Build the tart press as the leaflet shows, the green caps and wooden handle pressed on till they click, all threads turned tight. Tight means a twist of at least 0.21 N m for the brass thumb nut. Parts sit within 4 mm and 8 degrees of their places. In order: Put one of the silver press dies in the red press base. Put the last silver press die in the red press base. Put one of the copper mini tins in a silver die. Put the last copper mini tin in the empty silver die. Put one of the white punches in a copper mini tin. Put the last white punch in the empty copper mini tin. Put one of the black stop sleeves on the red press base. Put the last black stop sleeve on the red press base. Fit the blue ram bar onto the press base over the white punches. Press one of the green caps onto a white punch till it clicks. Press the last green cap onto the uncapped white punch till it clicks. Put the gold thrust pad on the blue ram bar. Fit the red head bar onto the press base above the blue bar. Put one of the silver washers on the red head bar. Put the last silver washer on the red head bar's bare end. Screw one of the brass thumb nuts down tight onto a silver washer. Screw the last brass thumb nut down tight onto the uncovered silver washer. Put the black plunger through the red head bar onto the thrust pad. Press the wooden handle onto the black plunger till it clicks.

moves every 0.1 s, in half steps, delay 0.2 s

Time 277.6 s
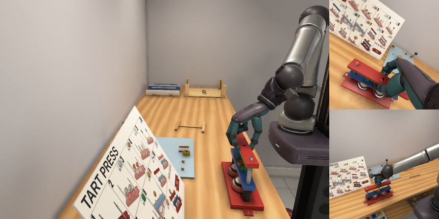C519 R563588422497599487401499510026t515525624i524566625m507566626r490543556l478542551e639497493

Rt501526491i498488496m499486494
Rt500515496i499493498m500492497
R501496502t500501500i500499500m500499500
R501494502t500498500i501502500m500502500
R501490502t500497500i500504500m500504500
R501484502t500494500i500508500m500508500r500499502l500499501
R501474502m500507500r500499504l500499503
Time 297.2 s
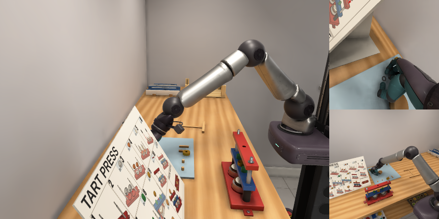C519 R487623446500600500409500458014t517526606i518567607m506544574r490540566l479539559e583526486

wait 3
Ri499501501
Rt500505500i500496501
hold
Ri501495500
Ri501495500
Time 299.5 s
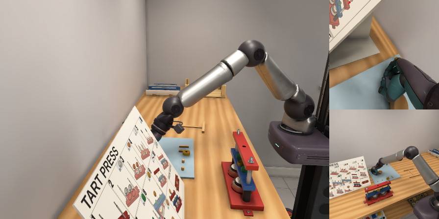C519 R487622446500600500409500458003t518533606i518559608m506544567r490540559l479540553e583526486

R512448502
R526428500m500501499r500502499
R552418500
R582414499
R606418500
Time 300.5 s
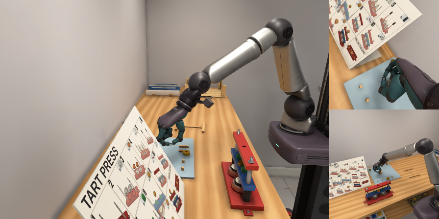C519 R511599446499600500409500459004t518533606i518559608m506545564r490543557l478541552e606508488

R638440500
R638440500
R636440499499502498500
R634442500
R623452500
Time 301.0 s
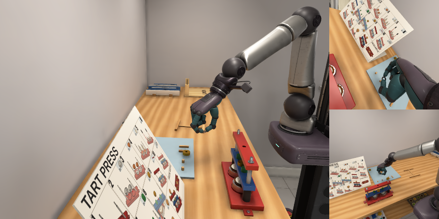C519 R542586445500600500409500459004t518533606i518559608m506545564r490543557l478541552e637497497

R612466500
R589486501
R563506500
R537514500
R518512501
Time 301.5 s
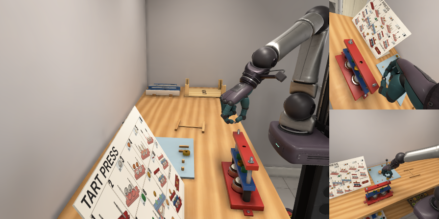C519 R563580445500600500408500460004t518533606i518559608m506545564r490543557l478541552e652496510

R509506501
hold
hold
hold
R501506502
R501512502
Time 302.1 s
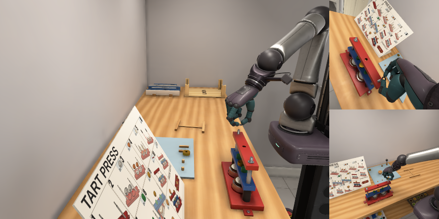C519 R565582445500600500408500460004t518533606i518559608m506545564r490543557l478541552e653496510

R501518502
R501518502
R501514502
R501512502
R501510502
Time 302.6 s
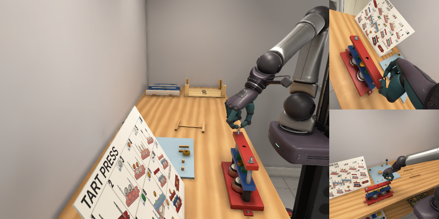C519 R565585444500600500408500460004t518533606i518559608m506545564r490543557l478541552e652496509

R501510502
hold
hold
hold
hold
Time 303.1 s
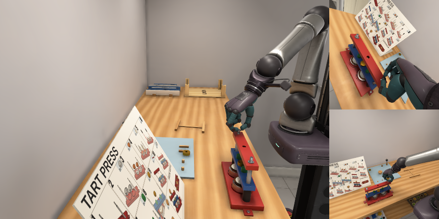C519 R565586444500600500408500460004t518533606i518559608m506545564r490543557l478541552e651496509

R502506504
R502512504
R502516504
R501514502
R501510502t499503498i501495498
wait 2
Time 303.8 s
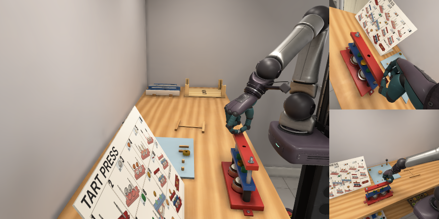C519 R565589445500600500408500460004t518533606i518559608m506545564r490543557l478541552e650496508

hold
R501498502t500502499i501496498
R501496502t500501499i500499499
R501494502t500499500i500501500
R501490502t500496501i499503500
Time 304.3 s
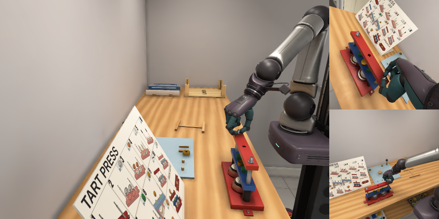C519 R565589445500600500408500460004t517533607i519559608m506545564r490543557l478541552e650496508

R503480501t500494501i499506500
R503470501t500494500i499508500m500499505r500499502l500499503
R503460501t500497499m500499507r500497504
R501460502m500499507r500497504
R501470502m500500505r500498504l501498503
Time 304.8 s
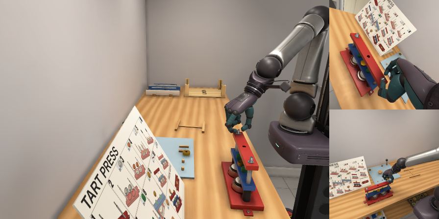C519 R565587444500600500408500460012t517527607i517565608m506544565r490542558l478541553e651496509

Rm500500503r500500502l501498503
Rm500500502r500500502
Rr500500502l500500502
hold
Rr500500502
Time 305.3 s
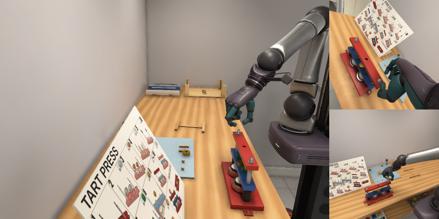C519 R565582444500600500408500460014t517526606i517568608m506543574r490539564l479538558e653496510

Rt500499501i500501502m500500501
Rt501494509i500509510m499501512
Rt502480517i501523517m498511533
Rt501469515i505529513m499540546r500501500l500501501
Rt498471507i505526504m501559536
Ri505514499m502549516
Rt497491499i503506499m502527502
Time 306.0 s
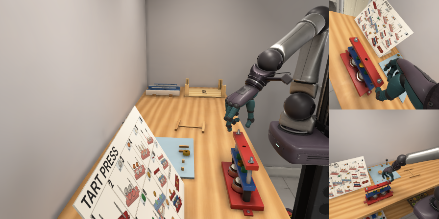C519 R565582444500600500408500460052t519507623i518591625m504556609r491540566l479538559e653496510

hold
Rm500503500
R499494503t500511501i500490501m500492500
R494474502t500516501i500484501m500488500
R484456502t500515501i500486501m500488500
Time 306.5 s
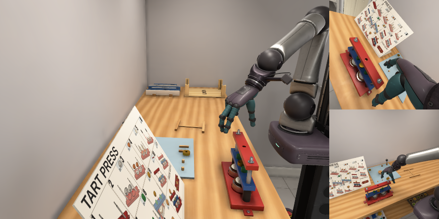C519 R565582444500600500408500460096t515488623i524605624m507606625r491540566l479539560e653496510

R455450501t500506500i500495500m500488500
R423460501t500505500i500495500m500495500
R394488500m500495500
R374514499t500505500i500499500m500499500
R368534500t500508500i500498500m500496500r500500497l500500497
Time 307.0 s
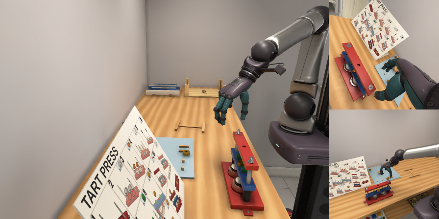C519 R555574444500600500408501460067t515506624i524587625m506589625r491540566l479539560e648496506

R364542501t499500500i500499500m500499500r500500501l501500500
R366546501t500498500m500499500l500500501
R366546500499498503500t500496500
R366546500e384540448
R366546500
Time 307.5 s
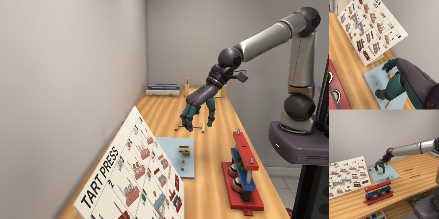C519 R527582444501600501409501460063t515508624i524586625m506586625r491540566l479539560e626499492

R366546500
R366546501
R366546500
R367546498
R367546498
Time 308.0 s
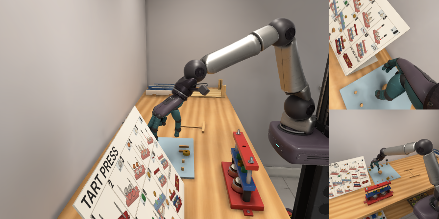C519 R502591443500600501409501459064t515507624i524586625m506586625r491540566l478539560e607508486

R370544499
R373546500
R382548501
R399550500
R418550501
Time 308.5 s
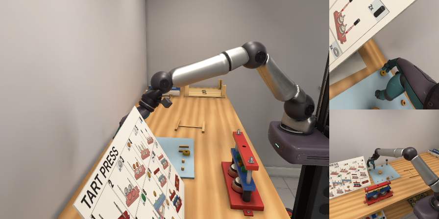C519 R474601443501600500409501459064t515507624i524586625m506586625r491540566l478539560e583527482

R446546500
R468540500
R486524502
hold
R501502502
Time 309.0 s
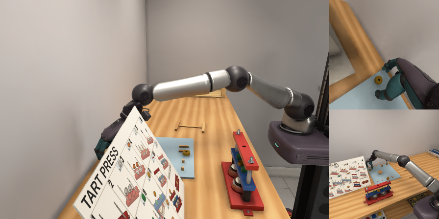C519 R460611442500600500409500459064t515507624i524586625m506586625r491540566l478539560e569549481

hold
R503498501500498500500
hold
hold
R503500501t500501500i500499500m500499500
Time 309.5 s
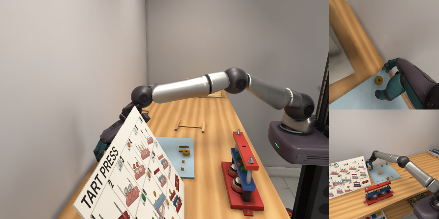C519 R460612442500600500409500459064t515507624i524586625m506586625r491540566l478539560e569550481

R503512501t500512500i500488500m500488500
R503524501
R503532501t500511500i500488500m500488500
R501530502t500510500i500487500m500487500
R503520501t500509500i500489500m500489500
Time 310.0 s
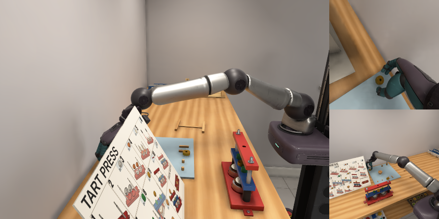C519 R460615442500600500409500458041t515519624i524574626m506574625r491540566l478539560e568552481

Rt500510500i500494500m500494500
R503502501t500501499i500498499m500498499r500500499
Rt501505498i499496498m500497498r500500498l501500498
Rt501510497i499493498m500494497r500500497l501500497
Rt501514496m500494497r500500497
